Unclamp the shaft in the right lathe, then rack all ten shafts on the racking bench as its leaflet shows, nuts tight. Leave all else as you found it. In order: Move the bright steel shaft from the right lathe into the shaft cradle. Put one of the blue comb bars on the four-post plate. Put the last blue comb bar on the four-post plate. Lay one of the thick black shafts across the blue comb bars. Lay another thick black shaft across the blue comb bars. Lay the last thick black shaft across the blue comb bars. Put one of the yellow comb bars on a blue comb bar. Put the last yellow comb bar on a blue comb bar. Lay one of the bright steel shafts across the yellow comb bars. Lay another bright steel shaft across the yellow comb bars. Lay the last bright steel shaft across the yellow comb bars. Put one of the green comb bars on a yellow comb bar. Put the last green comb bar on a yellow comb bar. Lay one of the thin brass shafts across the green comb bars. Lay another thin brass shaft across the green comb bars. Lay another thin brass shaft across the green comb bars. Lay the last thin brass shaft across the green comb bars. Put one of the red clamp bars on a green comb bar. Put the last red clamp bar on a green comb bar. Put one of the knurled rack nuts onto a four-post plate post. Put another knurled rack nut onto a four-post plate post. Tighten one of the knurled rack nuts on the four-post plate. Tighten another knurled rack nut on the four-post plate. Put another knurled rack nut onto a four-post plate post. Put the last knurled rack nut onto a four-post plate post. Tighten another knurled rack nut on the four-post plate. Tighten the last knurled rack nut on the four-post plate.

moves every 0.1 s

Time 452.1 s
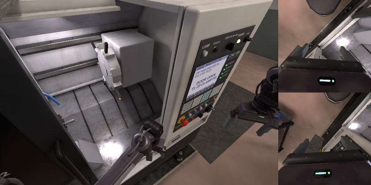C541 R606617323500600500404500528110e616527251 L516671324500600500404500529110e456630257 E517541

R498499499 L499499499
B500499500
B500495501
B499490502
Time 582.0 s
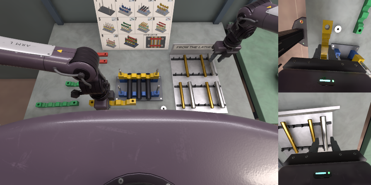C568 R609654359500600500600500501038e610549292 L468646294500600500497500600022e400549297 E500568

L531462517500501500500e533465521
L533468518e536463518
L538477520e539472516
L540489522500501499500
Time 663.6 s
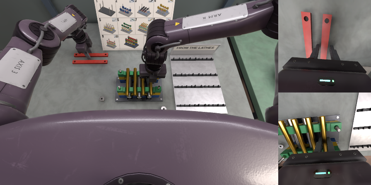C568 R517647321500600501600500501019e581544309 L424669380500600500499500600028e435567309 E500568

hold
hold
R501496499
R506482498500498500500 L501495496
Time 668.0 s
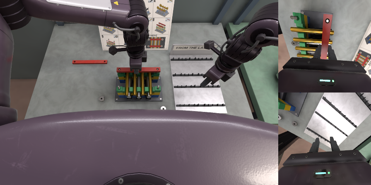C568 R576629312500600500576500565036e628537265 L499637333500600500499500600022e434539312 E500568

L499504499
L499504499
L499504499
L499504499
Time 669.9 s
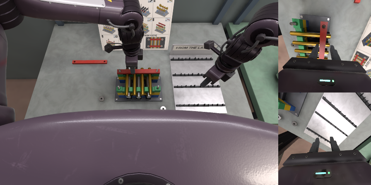C568 R576629312500600500576500565036e627537265 L493635336500600501499499600039e429538311 E500568

L453490519e470489490
L450497521e473495490
L451504521e474500490
L453513520e479506492
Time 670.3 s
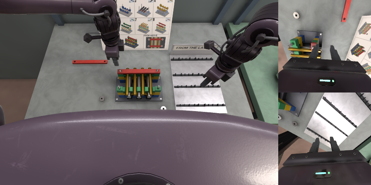C568 R576629312500600500576500565036e628537265 L473633345500600500499500600039e416535306 E500568

L454520519e484509494
L455523519e487510495
L455522519e490510496
L454522519e494511498
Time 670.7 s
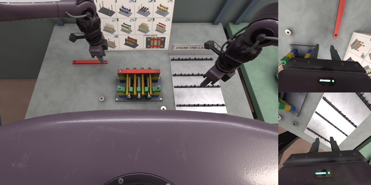C568 R576629312500600500576500565036e628537265 L453643354500600500499500600039e410539303 E500568

L454522519
L455522519
L455522519e500522501
L456522518
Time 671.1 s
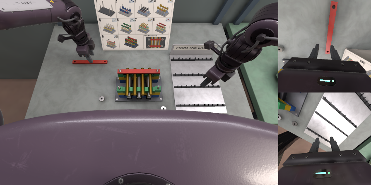C568 R576629312500600500576500565036e628537265 L433653363500600500499500600039e408546303 E500568

L463520514
L481510507
hold
hold
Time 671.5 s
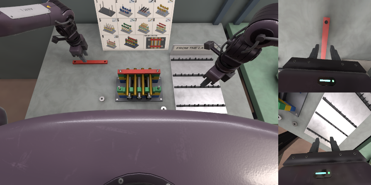C568 R576629312500600500576500565036e628537265 L424659367500600500499500600039e409550303 E500568

hold
hold
L501508499
L501517499
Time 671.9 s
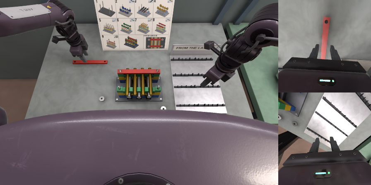C568 R576629312500600500576500565036e628537265 L424660367500600500499500600039e410551303 E500568

L501520498
L500518498
L500513498
L500508499
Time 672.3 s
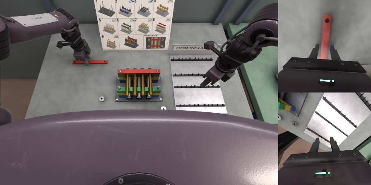C568 R576629312500600500576500565036e628537265 L424668367500600500499500600039e412557304 E500568

L500503499
L499501498
hold
hold
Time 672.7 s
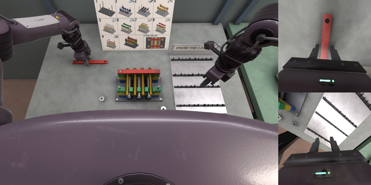C568 R576629312500600500576500565036e628537265 L424669367500600500499500600039e413557304 E500568

L500499499500500500462
hold
hold
hold
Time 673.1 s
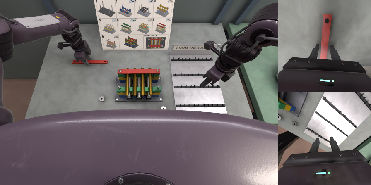C568 R576629312500600500576500565036e628537265 L424669367500600500499500600037e413557304 E500568

hold
hold
hold
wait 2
L500496498
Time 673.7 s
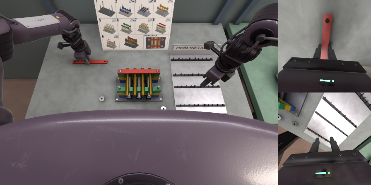C568 R576629312500600500576500565036e628537265 L424669367500600500499500600022e413557304 E500568

L501492498
L505481494
L512472488
L522469482
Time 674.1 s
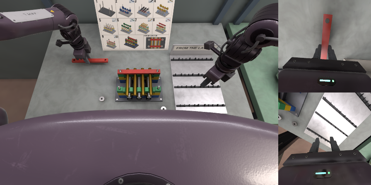C568 R576629312500600500576500565036e628537265 L428660363500600501499499600022e409552302 E500568

L530470476
L533471474e493482496
L534471474e495484497
L533471474e498486498
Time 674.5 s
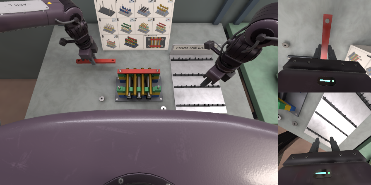C568 R576629312500600500576500565036e628537265 L443648353500600501499499600022e404544300 E500568

L533471474e500486499
L533471474
L533472473
L534475473
